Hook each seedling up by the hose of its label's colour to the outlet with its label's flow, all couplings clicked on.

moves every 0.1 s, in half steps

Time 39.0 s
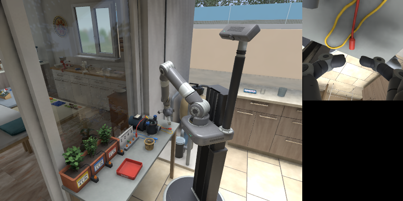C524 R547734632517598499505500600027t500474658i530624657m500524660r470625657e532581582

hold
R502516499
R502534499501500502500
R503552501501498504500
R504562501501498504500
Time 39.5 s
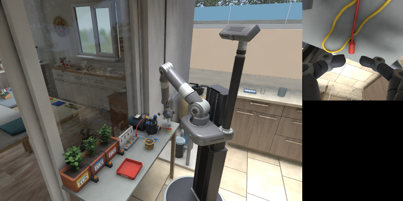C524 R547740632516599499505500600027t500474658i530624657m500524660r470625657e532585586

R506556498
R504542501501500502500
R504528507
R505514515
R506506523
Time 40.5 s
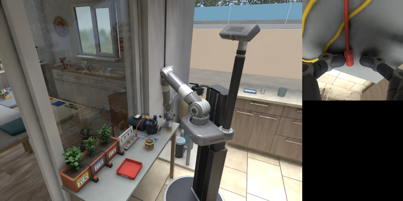C524 R550751642515599499505500600027t500474658i530624657m500524660r470625657e534596596

R501500510
hold
hold
R499502498500498500500
R497504499500496500500
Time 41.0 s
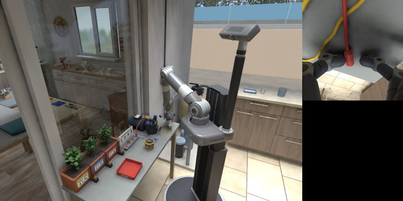C524 R550751643515599499504500600027t500474658i530624657m500524660r470625657e534596597

R496508499500492500500
R493510498502490499500
R495508497502490499500i500500499
R497508497i500500499
R497508499498498501500t500499501
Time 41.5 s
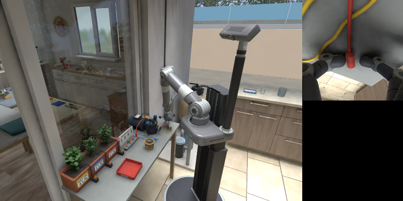C524 R549753643515599502497499600026t500475657i530624657m500524659r470625657e534597597

R497506499498498501500t500503501m500497501
Rt500504501i500500501m500496501
hold
Rt500503501m500496501
R500506500m500496501
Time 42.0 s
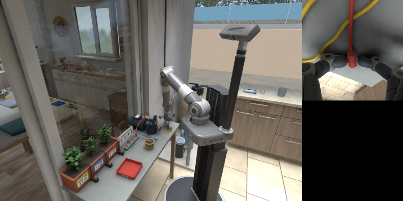C524 R549753643514599501496500600018t500478657i530626656m500519659r470625657e534597597

Rt500502501m500496501
Rt500498501m500501501
Rt500500499i500498502m500497499r500498502
Rt500503499i500495505m500493497r500493506
Rt500505498i500490508m500491496r500493506
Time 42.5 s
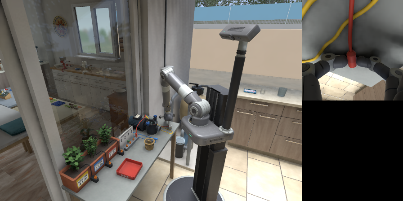C524 R549753643514599501496499600014t500479656i530625657m500516659r470622659e534597597

Rr500492506
Rt500507498i500493506m500491496r500492506
Ri500492506r500492506
Rr500492505
Rm500490496r500492505
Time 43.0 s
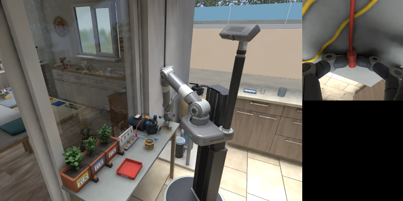C524 R549753644514599503496498600012t500480656i530622659m500516659r470612667e534596597

Rt500508497i500492506m500486493r500492505
R499502498t500516492m500475484r500492505
R497496499t500523486i500492506m500465473
R492486503t500523485i500492506m500465473r500492505
R490474508t500524485i500492506m500464473r500493504
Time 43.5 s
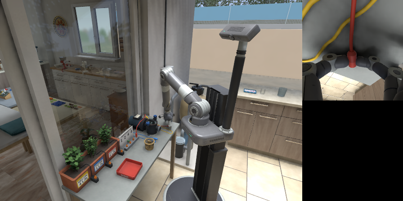C524 R548751644514599502496498600010t500482656i530616664m500515658r470604672e534595596

R486460515i500492505r500495503
R483452518i500492505r500497501
R479446520i500492505m500463472r500497501
R480444522i500492505
R480444522i500492504r500496501
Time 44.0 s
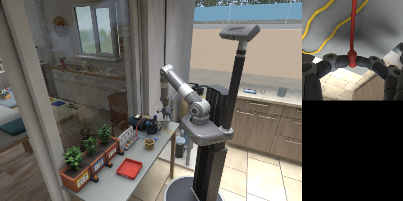C524 R543738649514599501496500600010t500482657i530603672m500515659r470598675e533589591

R480444522i500492504r500497501
R478442522
R480444522
R480444522
R478444522
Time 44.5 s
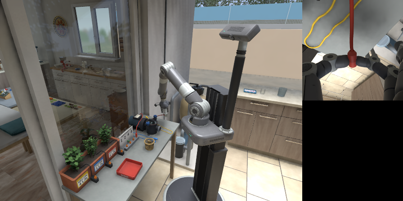C524 R537722655515599501496500600010t500482657i530596676m500515659r470595676e534583586

R478444522
R480444522
R480444522
R477444518
R472454510503502503500
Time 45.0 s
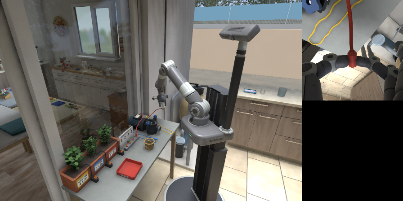C524 R531706661515599501496500600010t500482657i530596676m500515659r470595676e535578582

R465464497504504507500e509478482
R455478479508508510500e508472474
R445492462511510515500e502468461
R433504438515512518500e499464448
R427510421516514522500e501460441
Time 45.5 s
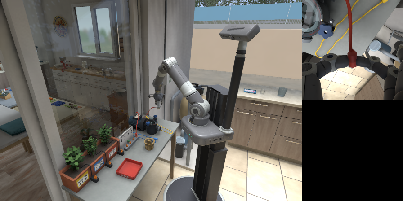C524 R517702653504600509504491599010t500482657i530596676m500515659r470595676e536570573

R426510411515516525500
R424506405515518525500
R422500400514516523500
R423496397514516523500
R425494397512516523500
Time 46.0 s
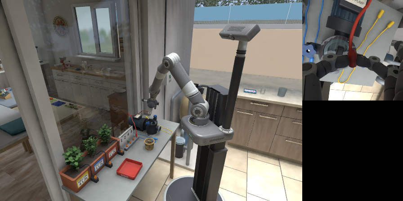C524 R495703627484596525524479595010t500482657i530596676m500515659r470595676e536561554

R425494397510514522500
R426498394511516521500
R427500391512518523500
R431504388513518525500
R436508391513518525500
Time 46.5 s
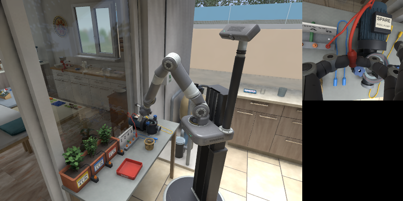C524 R475702598469587539544477587010t500482657i530596676m500515659r470595676e534558533

R439512388515520525500
R440514385515520527500
R441518383516520528500
R441518387514520529500
R441526395514518529500
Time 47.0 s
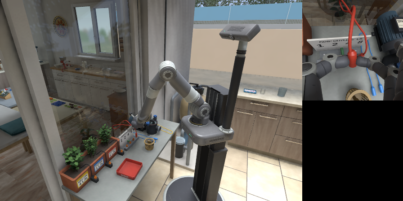C524 R458706566458571557566480573010t500482657i530596676m500515659r470595676e525568507

R445534405514518529500
R447546417515518531500e455590418
R447556431515516533500
R452564446515514531500
R456568458512512530500
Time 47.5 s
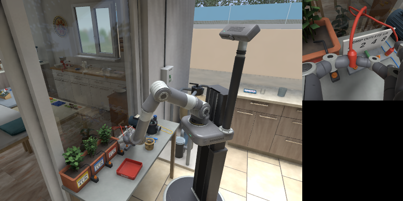C524 R444719545452549573581492558010t500482657i530595676m500515659r470595676e513594484

R464560470511508526500
R472548480509506520500
R480530486505504515500
R489518491503502509500
R497508497
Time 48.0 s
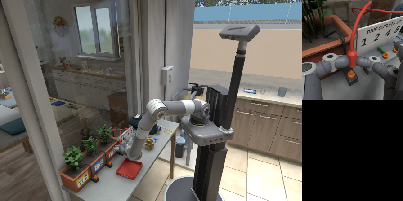C524 R437730540450535579585503552010t500482657i530595676m500515659r470595676e509615475

hold
hold
hold
hold
hold
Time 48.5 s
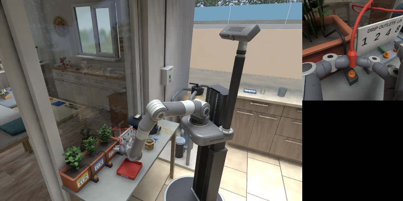C524 R437731540450535579585503553010t500482657i530595676m500515659r470595676e509615475

R498514501506500506500
R497528499512500511500
R499532496
R500524500
R501518504502500499500
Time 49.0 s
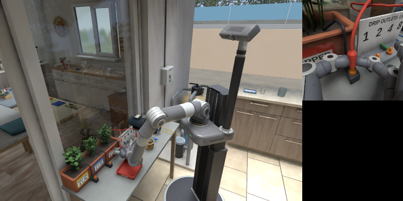C524 R436737540448528581585505553010t500482657i530595676m500515659r470595676e509626472

R501516502
R500518500
R500516500
R501520502
R500526500
